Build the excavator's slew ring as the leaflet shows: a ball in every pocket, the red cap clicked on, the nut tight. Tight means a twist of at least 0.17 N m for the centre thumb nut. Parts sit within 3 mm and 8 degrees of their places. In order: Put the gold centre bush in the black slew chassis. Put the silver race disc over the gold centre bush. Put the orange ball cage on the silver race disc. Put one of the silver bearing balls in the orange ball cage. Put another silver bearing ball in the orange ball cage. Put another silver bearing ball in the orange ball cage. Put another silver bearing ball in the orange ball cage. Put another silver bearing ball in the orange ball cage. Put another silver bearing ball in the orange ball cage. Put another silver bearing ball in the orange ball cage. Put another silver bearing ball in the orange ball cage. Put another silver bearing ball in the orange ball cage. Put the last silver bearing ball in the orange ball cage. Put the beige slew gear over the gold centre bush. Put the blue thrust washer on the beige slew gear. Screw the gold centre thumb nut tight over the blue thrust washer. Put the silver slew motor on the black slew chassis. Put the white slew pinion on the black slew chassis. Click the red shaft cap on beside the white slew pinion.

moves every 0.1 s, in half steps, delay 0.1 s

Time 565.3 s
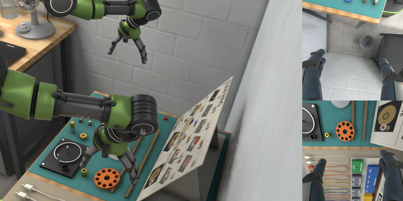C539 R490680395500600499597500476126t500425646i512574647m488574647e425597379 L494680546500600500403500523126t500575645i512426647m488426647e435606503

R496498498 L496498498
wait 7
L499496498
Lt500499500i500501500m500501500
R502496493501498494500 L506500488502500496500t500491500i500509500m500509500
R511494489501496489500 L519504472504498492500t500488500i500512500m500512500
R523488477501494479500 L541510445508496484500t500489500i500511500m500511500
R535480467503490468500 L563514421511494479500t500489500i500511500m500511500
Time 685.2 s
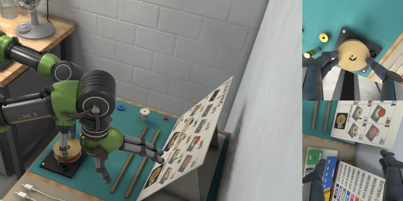C539 R505655378562578504578438505126t500425646i512574647m488574647e399617371 L453699434499600500503500400064t500540645i512459647m488459647e373625480

hold
hold
L500498500
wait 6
L498502501
L498504501
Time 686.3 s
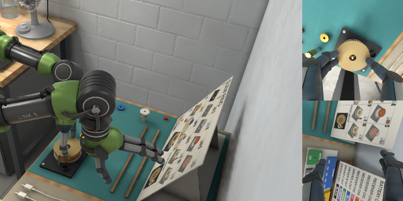C539 R505655378562578504578438505126t500425646i512574647m488574647e399617371 L453699434499600500503500400064t500540645i512459647m488459647e373625480

L498504501502500499500
L500502500
L498500501
L497500502
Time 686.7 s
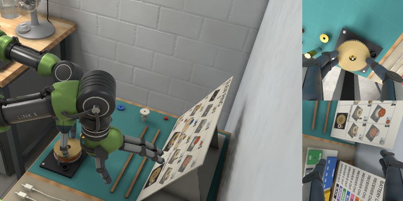C539 R505655378562578504578438505126t500425646i512574647m488574647e399617371 L454700434500600501503501400064t500540645i512459647m488459647e374625480

L496500501
L494500499
L495500496
L498500497
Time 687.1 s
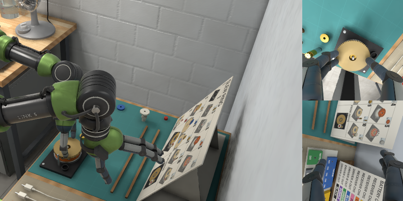C539 R505655378562578504578438505126t500425646i512574647m488574647e399617371 L453700434500600501503501400064t500540645i512459647m488459647e373625480

hold
L500500500
L498502501
L498506501
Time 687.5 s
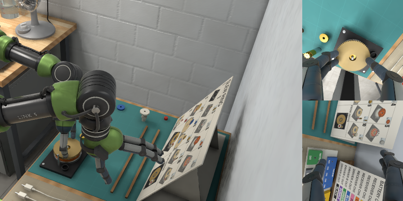C539 R505655378562578504578438505126t500425646i512574647m488574647e399617371 L453700434500600501503501400064t500540645i512459647m488459647e373625480

L498508501
L498508501
L497506500
hold
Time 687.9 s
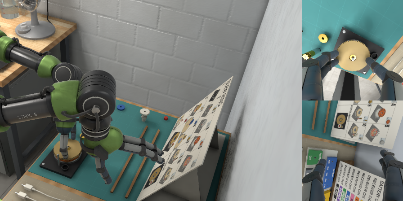C539 R505655378562578504578438505126t500425646i512574647m488574647e399617371 L453701434500600501503501400064t500540645i512459647m488459647e374625480

hold
hold
hold
hold
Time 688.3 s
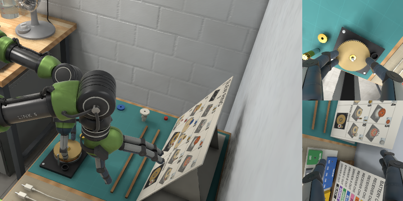C539 R505655378562578504578438505126t500425646i512574647m488574647e399617371 L453702434500600501503501400064t500540645i512459647m488459647e374625480

hold
L498500501
hold
hold
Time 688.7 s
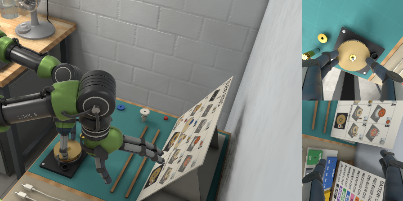C539 R505655378562578504578438505126t500425646i512574647m488574647e399617371 L453702434500600501503501400064t500540645i512459647m488459647e374625480

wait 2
Lt500491499i500508499m500508499
Lt500496500i500504500m500504500
Lt500502500i500499500m500499500
Lt500505500i500497500m500497500
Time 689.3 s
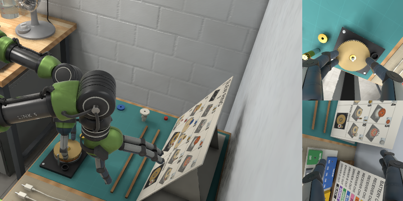C539 R505655378562578504578438505126t500425646i512574647m488574647e399617371 L453702434500600501503501400064t500540645i512459647m488459647e374625480

Lt500505500
Lt500505500m500496500
Lt500504500m500499500
hold
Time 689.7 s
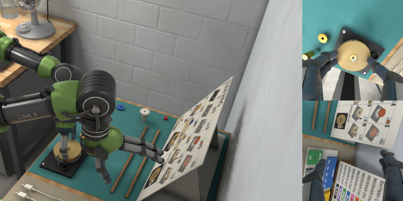C539 R505655378562578504578438505126t500425646i512574647m488574647e399617371 L453702434500600501503501400071t500544645i512456647m488456647e374625480

L501494504
L504486512
L517480532t500491500i500508500m500508500
L533480558t500488500i500512500m500512500
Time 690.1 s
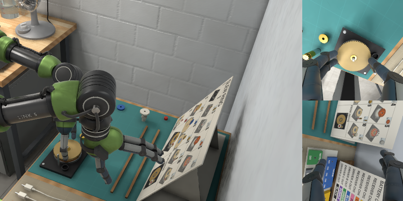C539 R505655378562578504578438505126t500425646i512574647m488574647e399617371 L454701435500600501503501400074t500547645i512456647m488456647e374625480

L551484585t500488500i500512500m500512500
L560490603t500488500i500512500m500512500
L564494612500500500500t500495500i500502500m500503500
L565496616t500496499i500503499m500503499
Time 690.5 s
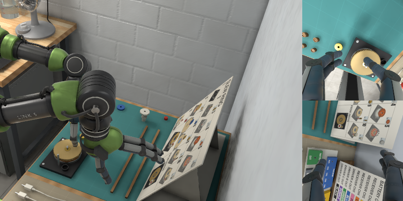C539 R504655378562578504578438505126t500425646i512574647m488574647e399617371 L460699447500600500503500400048t500534645i512469647m488468647e376625478

L567498618t500497500i500504500m500504500
L567498618t500495500i500505500m500505500
L567498618i500504500
L567498618t500498500
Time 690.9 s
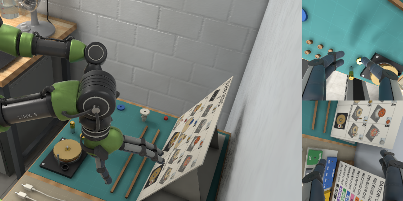C539 R505655378562578504578438505126t500425646i512574647m488574647e399617371 L471698465500600500503500400038t500529645i512473647m488473647e386626476

L567500618t500495499i500505499m500505499
L567500618t500498500i500501500m500502500
L564508612500502500500t500495499i500504499m500504499
L558518604t500502501i500499501m500499501
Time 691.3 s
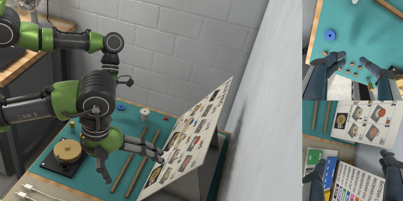C539 R505655378562578504578438505126t500425646i512574647m488574647e399617371 L483699485500600500503500400030t500524645i512477646m488477646e400624481

L547528583
L529532553
L512528526t500501500i500499500m500499500
hold
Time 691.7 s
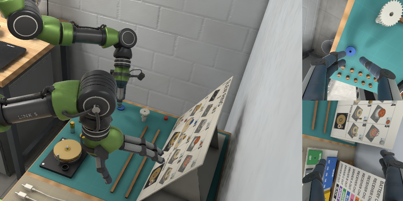C539 R505655379562578504578438505126t500425646i512574647m488574647e398617371 L491703500500600499502499400032t500525646i512476647m488476647e414620488

L498506501
hold
hold
hold
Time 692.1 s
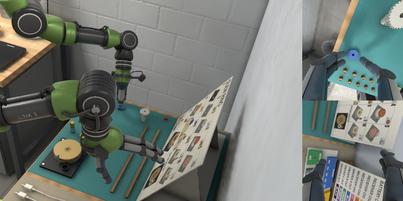C539 R505655378562578504578438505126t500425646i512574647m488574647e398617371 L492705501500600500502500400033t500525645i512476647m488476647e416619489

L499508498502498499500
L498518497
L498522497
L498518497
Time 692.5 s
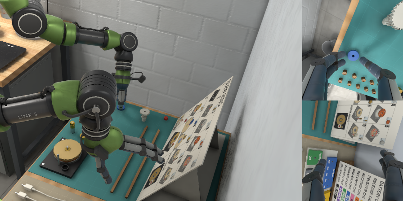C539 R505655379562578504578438505126t500425646i512574647m488574647e398617371 L492707501500600500503500400033t500525645i512476647m488476647e416619489

L499510498
L497504500
hold
Lt500496500i500504500m500505500
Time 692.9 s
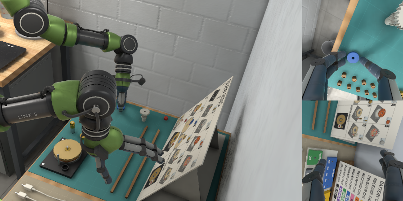C539 R505655379562578504578438505126t500425646i512574647m488574647e398617371 L492709501500600500503500400033t500525645i512476647m488476647e417619489

Lt500495500i500505500m500506500
Li500505500
Lt500495500i500505500m500506500
Lt500495500i500505500m500506500
